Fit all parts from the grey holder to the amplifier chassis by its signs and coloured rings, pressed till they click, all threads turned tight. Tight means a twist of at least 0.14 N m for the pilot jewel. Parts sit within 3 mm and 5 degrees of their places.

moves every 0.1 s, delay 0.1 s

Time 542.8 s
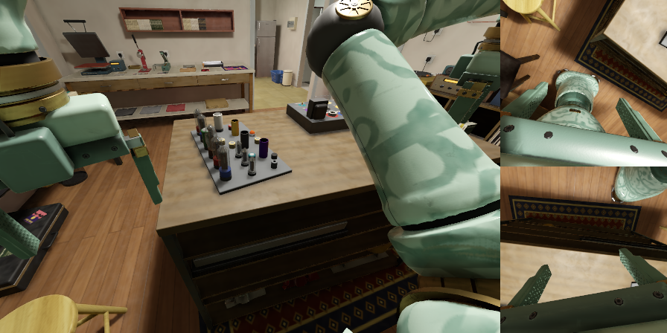C537 R601542334500600500418500443110e531506324 L456546284500600500582500558110e407497231 E465537

hold
R500498499 L500497499
R501493499e501496499 L501493499e504489495
R501487498e503491498 L501487498e507481493
R502482497e503486496 L502481498e508477492
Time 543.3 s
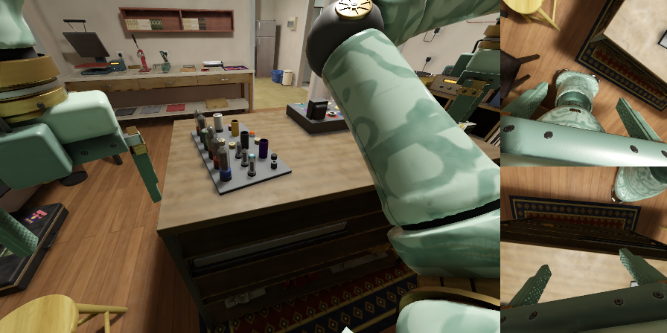C537 R601542335500600500418500443110e531506324 L456546285500600500582500558110e408495230 E465537

R501478498501500501500e503482494 L501477498501500500500e509475492
R500475499e503480493 L500474499e509475492
R500476499e502480493 L500476499e507478494
R500478500e502482494 L501479500e507479496
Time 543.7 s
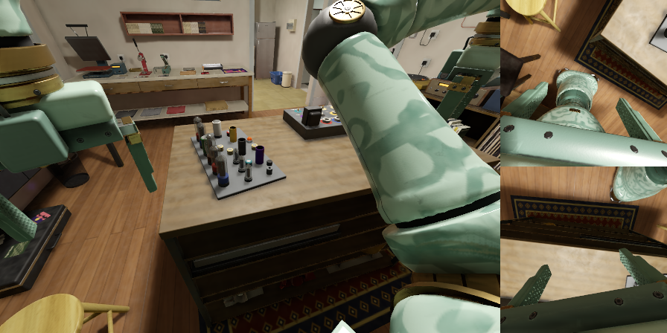C537 R598540337499600501418499443110e530507326 L454544288500600501582500558110e409494231 E465537

R500480500e502483495 L500480500e507479496
R500480500e501482495 L500480500e506479496
R500479499e501482495 L500479499e506479496
R500479499e502482495 L500479499e506479496
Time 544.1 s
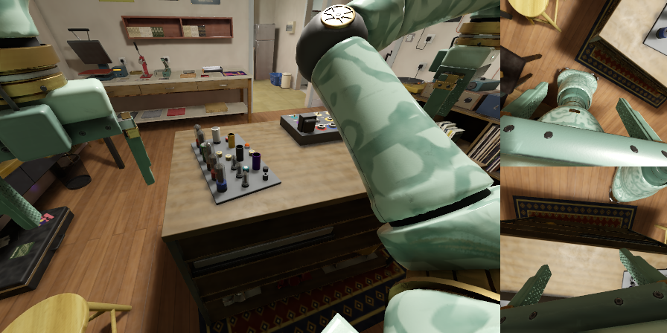C537 R595541342499600501418499443110e528508327 L451545292500600501582500558110e409493232 E465537

R500480500e501482495 L500480500e506480497
R500480501e501482495 L500480500e506480497
R500480500e501482495 L500480500e505480497
R500479499e501482495 L500480500e505481498
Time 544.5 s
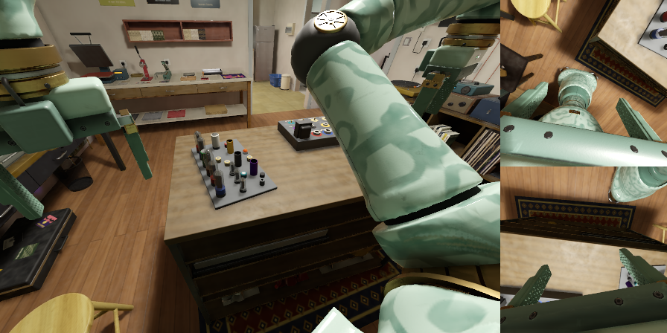C537 R593541345499600501418499443110e527510328 L449545295500600501582500558110e409494234 E465537

R500480500e501482496 L500481500e505481498
R500481500e501483496 L500481500e505481498
R500481500e501483496 L500481500e504482498
R500481500e501484497 L499482500e504483499
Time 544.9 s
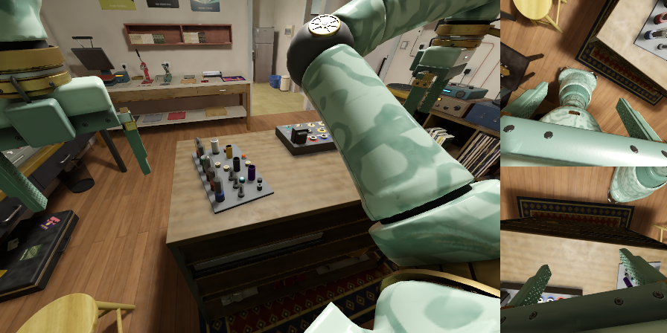C537 R591541348499600501418499443110e526510328 L447545298500600501582500558110e410494236 E465537

R499484500499500499500e500486498 L499484500e503484499
R499489500e499490499 L500489500500500500500e501486500
R500495500500500500500e500497501
R500499500e501500501 L500499500
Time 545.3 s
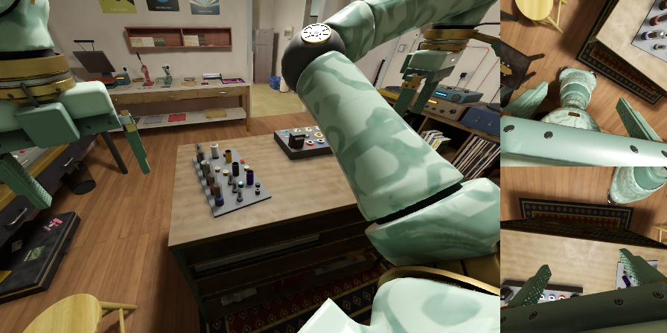C537 R590544350500600500418500443110e524513330 L445548300500600501582500558110e409496238 E465537

hold
L500498500500500500500
hold
hold
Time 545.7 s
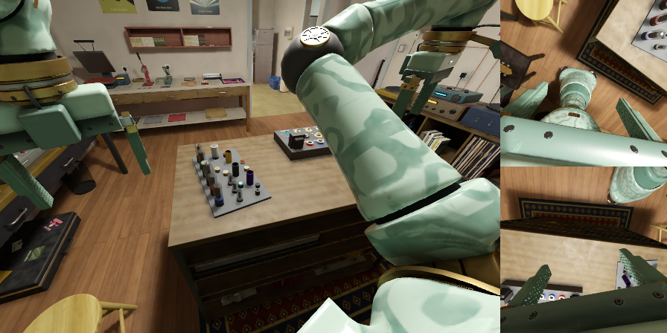C537 R590543350500600500418500443110e524513330 L445548300500600501582500558110e409495237 E465537

B501496505
B503488515
B506479528
R502501502 B508470540
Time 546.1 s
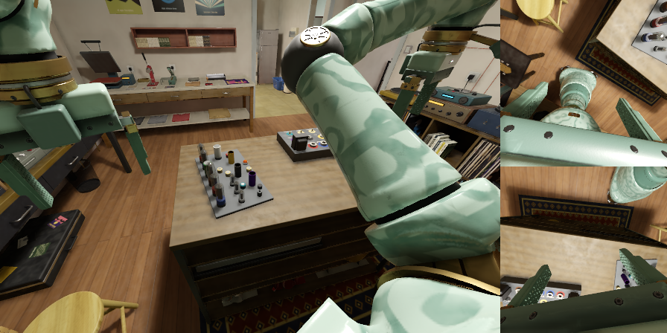C537 R590543350500600500418500443110e525513330 L445548300500600501582500558110e409495238 E465537

B511462551
B513456560
B515451567
B517447571
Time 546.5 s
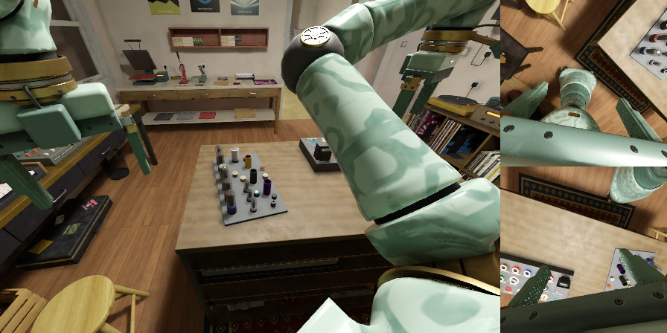C537 R590543350500600500418500443110e525513331 L445548300500600501582500558110e409496238 E465537

B518445574
B517445574
B517446572
B516450567
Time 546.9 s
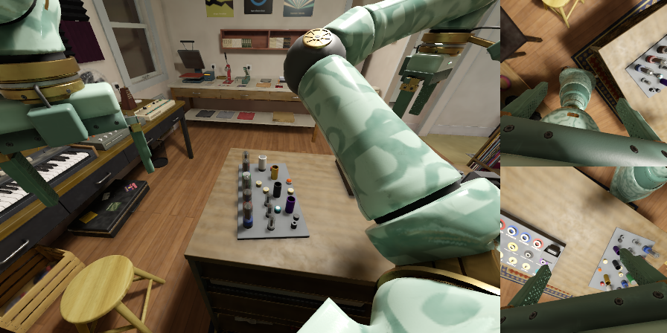C537 R591544351499600500418499443110e527514329 L446548302500600501582500558110e409496241 E465537

B514455561
B512461554
B509468543
B506477531
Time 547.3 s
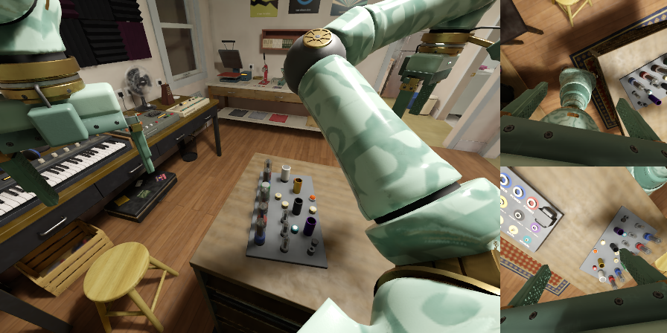C537 R591543352500600500418500443110e527514331 L446548302500600501582500558110e410496241 E465537

B504486519
hold
hold
hold
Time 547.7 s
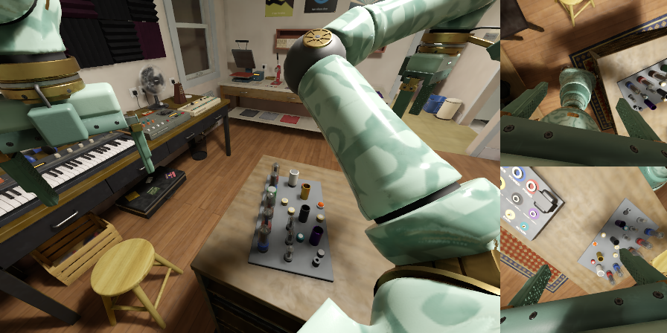C537 R591543352500600500418500443110e527514333 L446548302500600501582500558110e412496241 E465537

hold
hold
hold
hold
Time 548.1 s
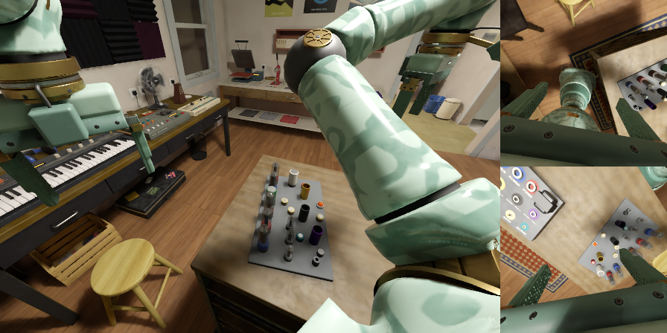C537 R591543352500600500418500443110e526514333 L446548302500600501582500558110e411496241 E465537

hold
hold
hold
E490501
E465502
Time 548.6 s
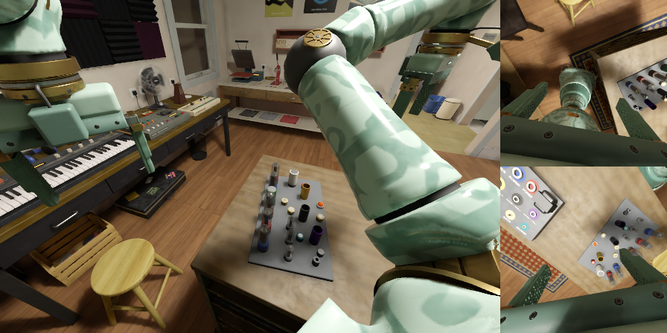C537 R590543352500600500418500442110e526514333 L445548301500600501581500558110e411496240 E464537

E432504
E404506
E391507
E397506
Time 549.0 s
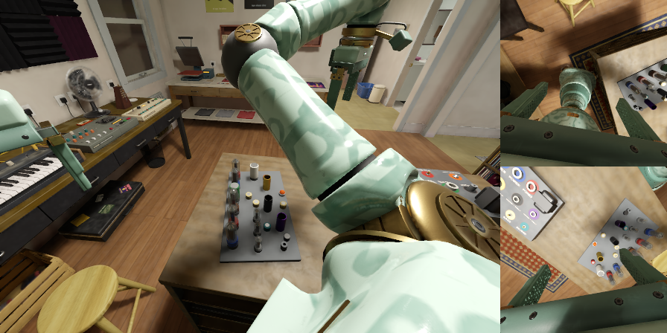C538 R541543376500600500443500418110e488513336 L423547278500600501556500583110e413495209 E444538

E421505
hold
hold
hold
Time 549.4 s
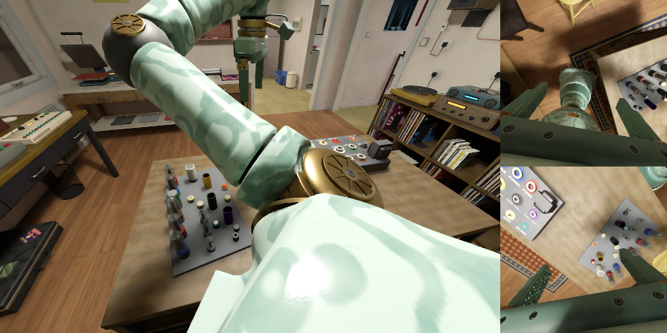C539 R500542381500600500467500406110e460513329 L413547256499600500532500595110e421495186 E428539

hold
hold
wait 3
R502501502500501499500
R507501503500503497500
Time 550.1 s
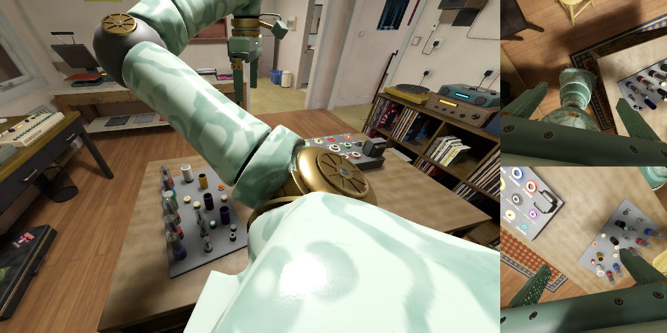C539 R499542381500600500468500405110e459513328 L413547255499600500531500595110e421495186 E428539

R513500504500505495500
R518499504501506493500e499509505
R524498503501508490500e499514508
R529496502502511487500e500518511
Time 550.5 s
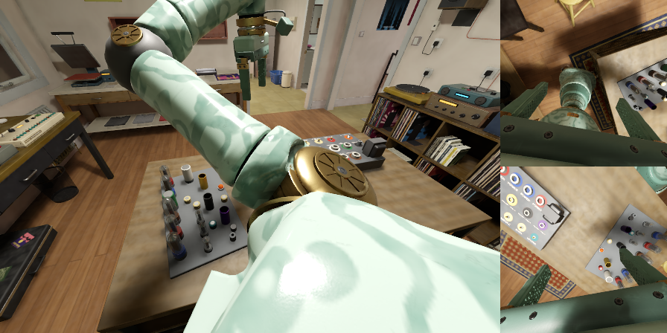C539 R508541382511599500459505409110e460518333 L413547255499600501531500595110e421495186 E428539

R532492501503513484500e501520512
R535488499503514482500e504525516
R537482496503515479500e507528518
R536476493504516476500e510530519
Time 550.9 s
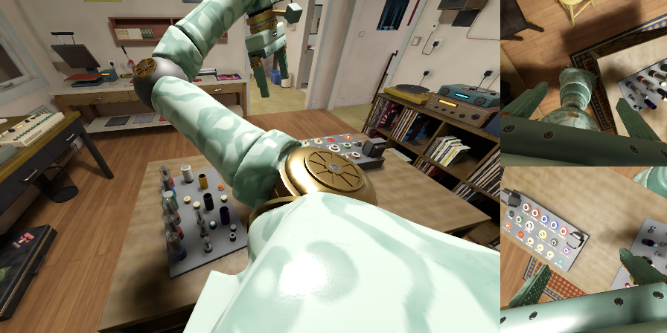C539 R522537381533594500445520419110e461526339 L413547255499600501531500595110e421495186 E428539

R533470489506517474500e513531519
R528464485507518471500e517533520
R519457482508519467500e522536521
R507453479509520464500e528537521
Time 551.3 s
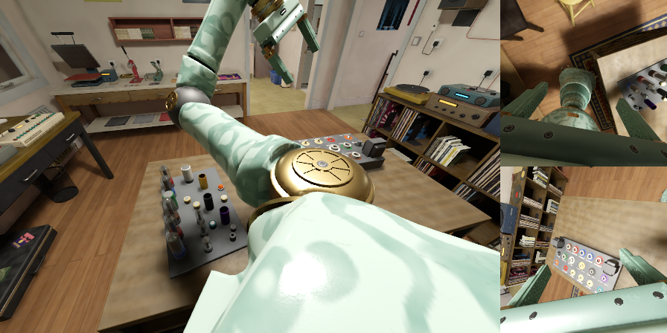C539 R536518373573568493442556441110e471544351 L413547255499600501531500595110e421495186 E428539

R494451476510519461500e532534519
R479452474511518458500e537533518
R462456474512517456500e542529517
R446466475513516453500e547524516
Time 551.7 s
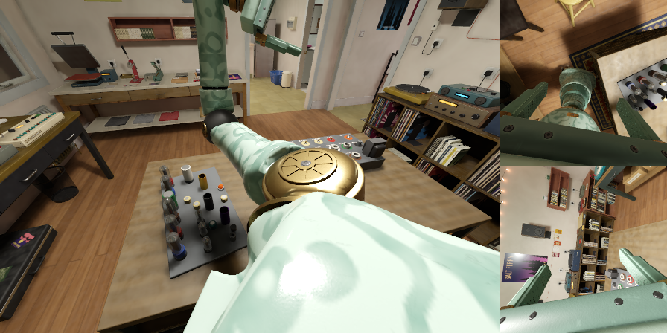C539 R527497361596516477477591467110e487559359 L413547255499600501531500595110e421495186 E428539

R433480477514515450500e551519514
R423497480515513448500e554512511
R421515482518509446500e554503509
R432527482529501446500e550489509
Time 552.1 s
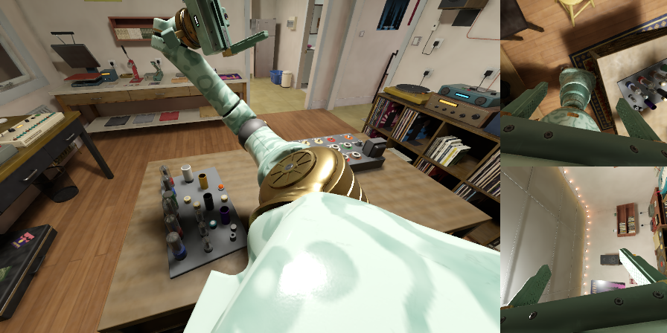C539 R495495351576452456548587488110e509565363 L413547255499600501531500595110e421495186 E428539

R456524484539488450500e539478508
R481513487541478457500e527473506
R497505489539475464500
R503502492537475466500
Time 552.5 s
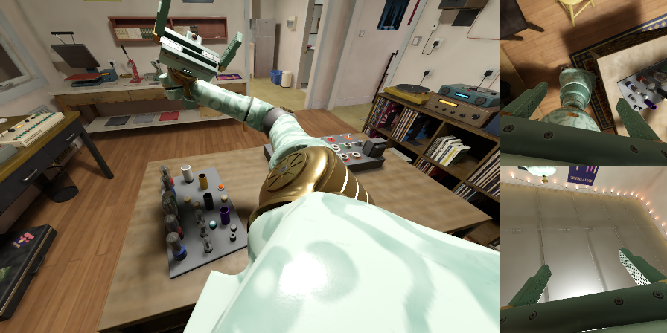C539 R484501345552441438585528545110e522556366 L413547255499600501531500595110e421495186 E428539

R505501495535475465500
R506504495534477463500
R503513487537482461500
R492539466543493464500
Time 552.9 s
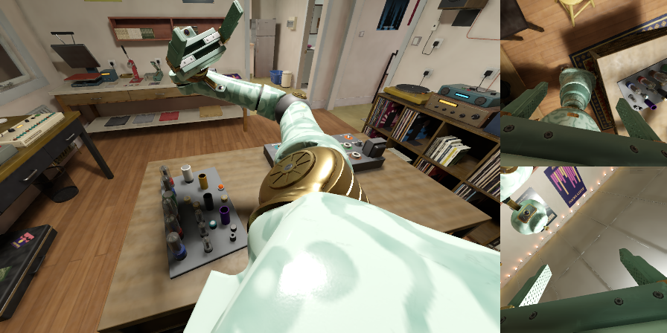C539 R486503340543451424558451565110e530548366 L413547255499600500531500595110e421495186 E428539

R479574447546506480500
R473599446545512502500e506496500
R475607460543510518500e501496500 Le500498492
R482602479541505525500e501497501
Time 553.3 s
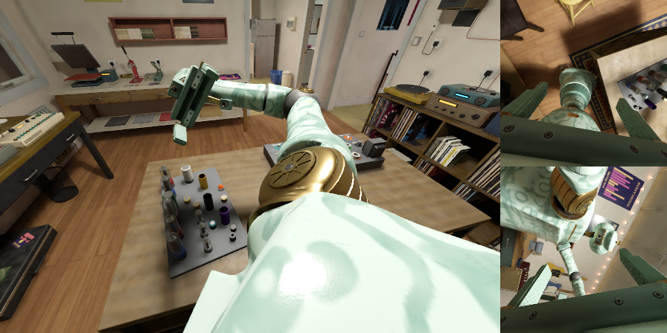C539 R476542318527507404559420511110e532546366 L413547255499600500531500595110e421495186 E428539

R487589498539500526500e503499500
R491571514537498521500e505497500
R495552526534498515500
R498536535532500511500
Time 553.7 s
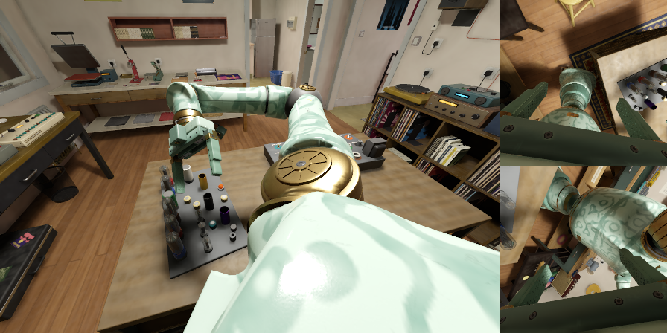C539 R473574321518563425580446474110e535545365 L413547255499600500531500595110e421495186 E428539

R499525540530502507500
R500517541527503505500
R500511540525504504500
R501506538523505503500
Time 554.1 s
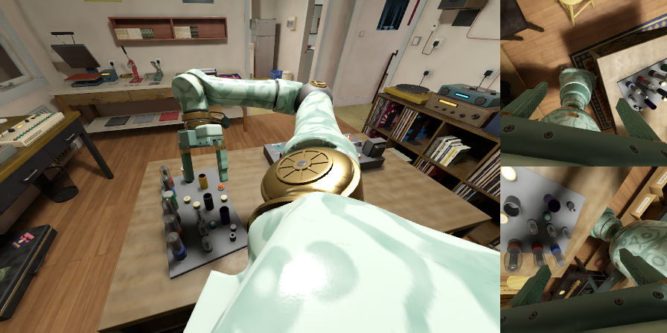C539 R473581336510588453583466455110e538542364 L413547255499600500531500595110e421495186 E428539

R501503536521505503500
R501501533518504503500e507499499
R501500529516504502500e506501498
R501498526514504502500
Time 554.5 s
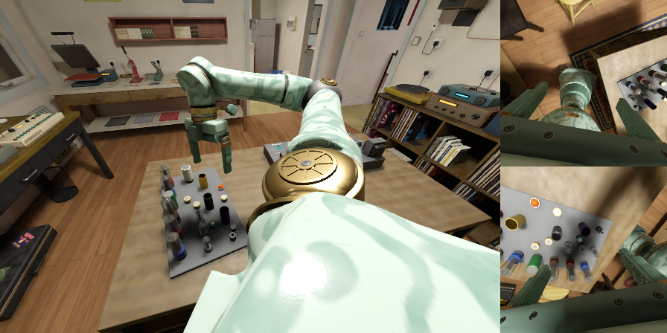C539 R474582353503599484579488440110e543541363 L413547255499600500531500595110e421495186 E428539

R501497522511504501500
R501498517509503501500
R500499513507502501500
R500499509504501501500
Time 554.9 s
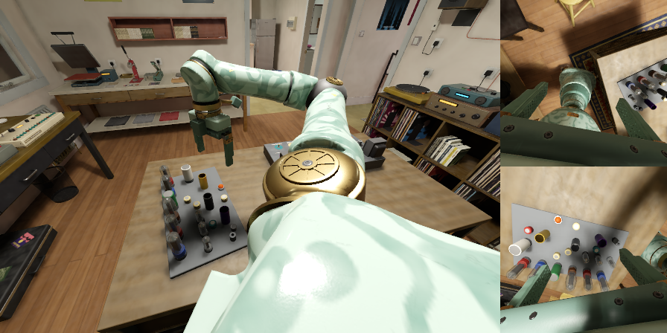C539 R475580360500600498577499436110e545540362 L413547255499600501531500595110e421495186 E428539

R500500505502500500500
hold
hold
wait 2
R498502503
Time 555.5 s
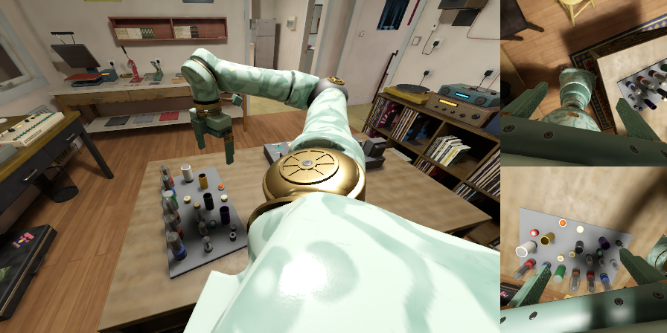C539 R475580361500600500577500436110e546540362 L413547255499600500531500595110e421495186 E428539

R498503503
hold
hold
R496507492500499500460
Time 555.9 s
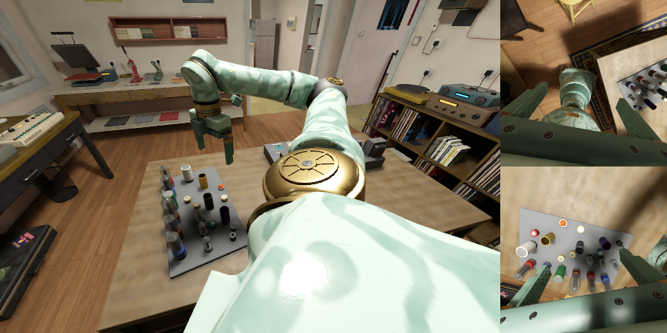C539 R475580361500600500577500436110e545540362 L413547255499600500531500595110e422495186 E428539

R492514482500498500460
R488522471500495500460
R486527463499493500460
R485531460499492500467
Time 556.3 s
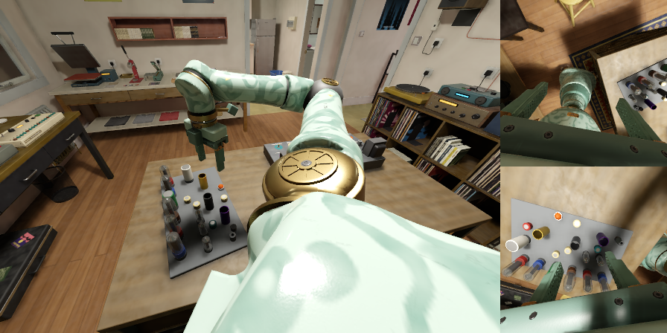C539 R471587351500600501580500440052e540542364 L413547255499600500531500595110e421495186 E428539

R485533461500492500500
R486536465500493501500
R489538472499495501500
R493535483499497500500e481511502
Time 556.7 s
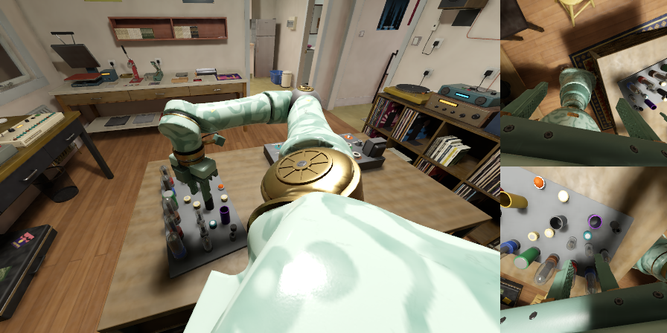C539 R465602334500600501586500449035e529548366 L413547255499600500531500595110e422495186 E428539

R497528493e489506501
R498517499
R499508501
hold
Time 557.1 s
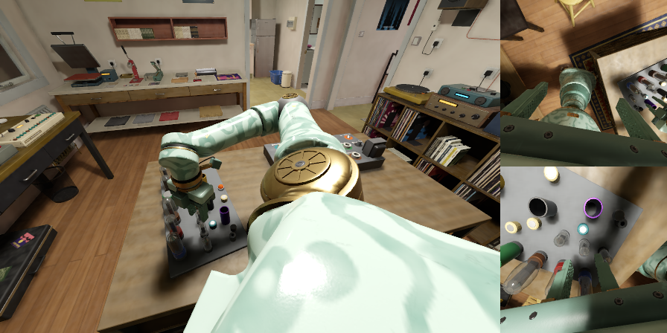C539 R464612331500600500587500451035e526550366 L413547255499600500531500595110e421495186 E428539

hold
hold
hold
R500510501
R500519500
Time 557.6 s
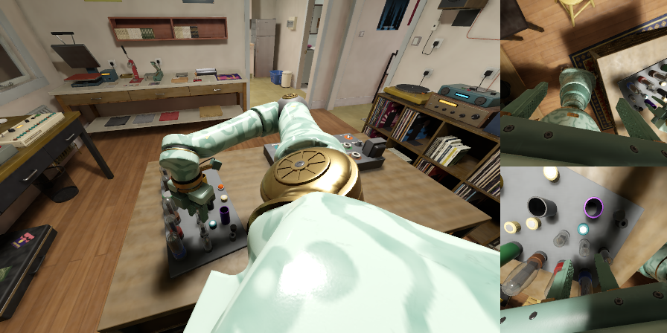C539 R464613331500600500587500451035e527550366 L413547255499600500531500595110e421495186 E428539

R500524500
R500526501
R500524501
R499519501
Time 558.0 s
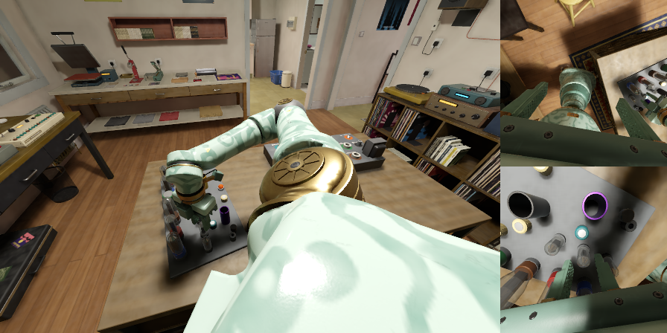C539 R464624330500600500587500451035e525554366 L413547255499600500531500595110e421495186 E428539

R499511501
R499505502
hold
hold
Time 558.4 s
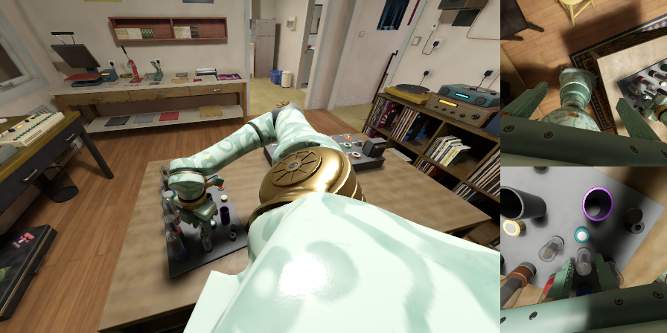C539 R464627330500600500587500451035e525555366 L413547255499600501531500595110e421495186 E428539

R500501501500500500465
hold
hold
hold
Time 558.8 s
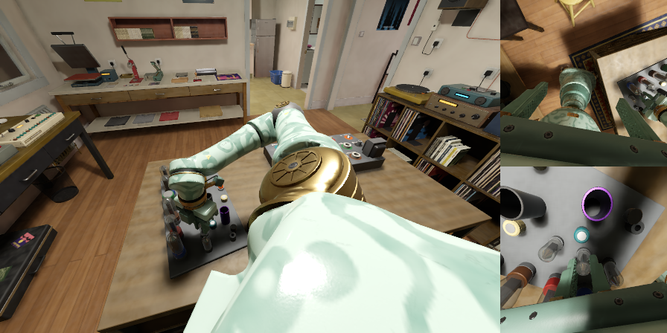C539 R464627330500600500587500451020e525555366 L413547255499600500531500595110e421495186 E428539

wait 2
R500490502
R501477504
R507467510
R515461517
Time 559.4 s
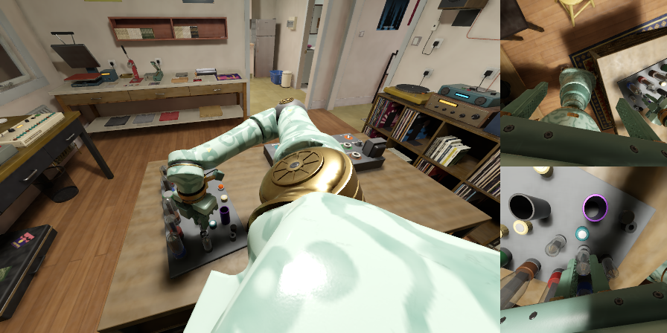C539 R465620331500600500587500451020e526553366 L413547255499600500531500595110e421495186 E428539

R524464526
R530470532
R534476535
R535481538500499499500e547481480
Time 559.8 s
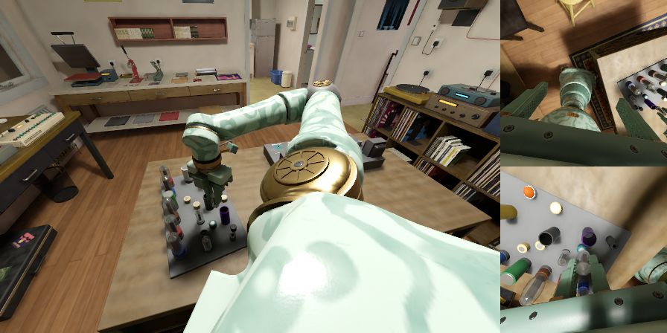C539 R479603344500600500587500451020e548539361 L413547255499600501531500595110e421495186 E428539

R536485539
R536488539
R537490539500500500500
R537491539
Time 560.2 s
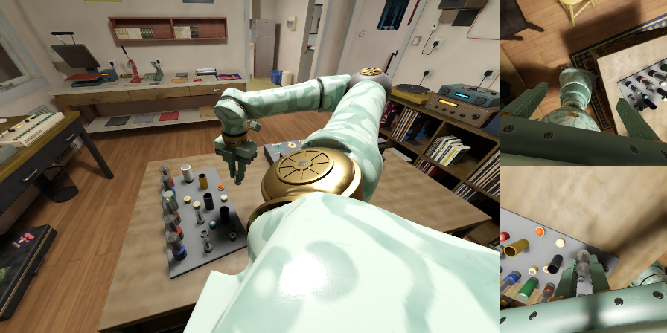C539 R495597361499600500588500452020e565532350 L413547255499600501531500595110e421495186 E428539

R537492540
R537494541e518491481
R537495540500499499500e515493484
R537495540e511493487
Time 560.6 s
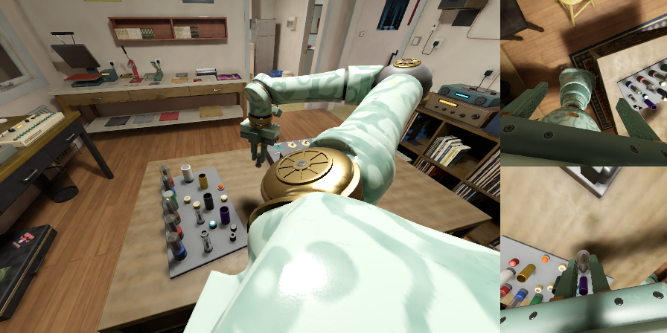C539 R510594376499600500588500452020e571528344 L413547255499600501531500595110e421495186 E428539

R538496540
R538497540
R537499541
R538500541
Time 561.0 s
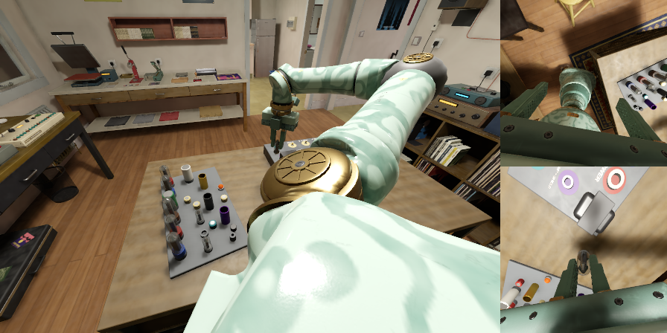C539 R530591395499600499588500452020e573525341 L413547255499600501531500595110e421495186 E428539

R537502540e498502503
R537504541501499499500e495506507
R537508541
R536513540
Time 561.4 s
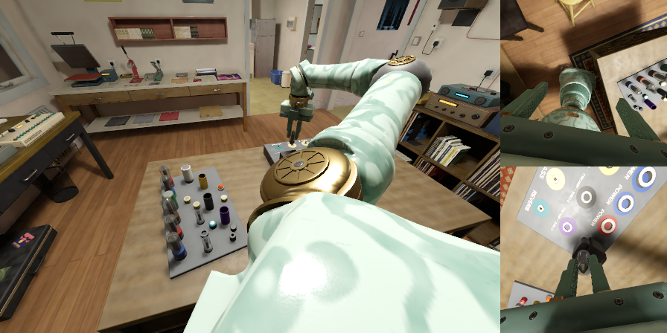C539 R545592409499600500588500453020e571527344 L413547255499600501531500595110e421495186 E428539

R533520537
R528526532
R517528522
R507526512
